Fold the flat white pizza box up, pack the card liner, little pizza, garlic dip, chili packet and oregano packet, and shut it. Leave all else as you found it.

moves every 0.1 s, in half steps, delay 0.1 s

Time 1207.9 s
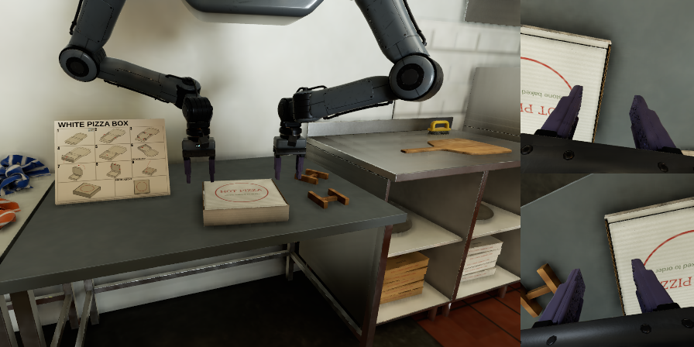C518 R524582495500600500402500482060e586502436 L455582482500600500402500483060e380495480

L500500498
R498500500
hold
hold
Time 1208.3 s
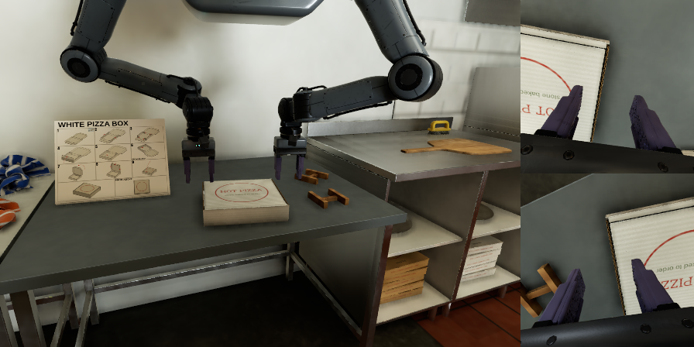C518 R524582495500600500402500482060e586502436 L455582482500600500402500483060e380495480

hold
hold
hold
hold
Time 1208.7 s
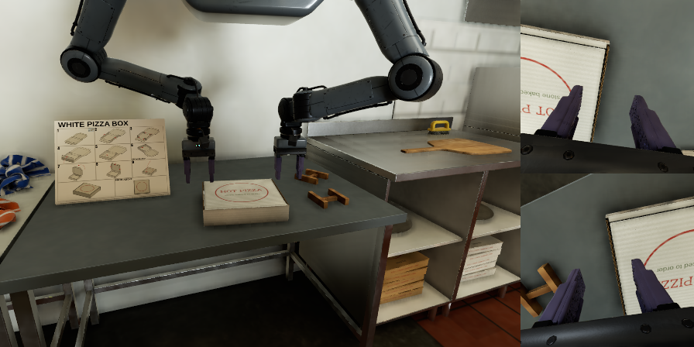C518 R524582495500600500402500482060e586502436 L455582482500600500402500483060e380495480

hold
hold
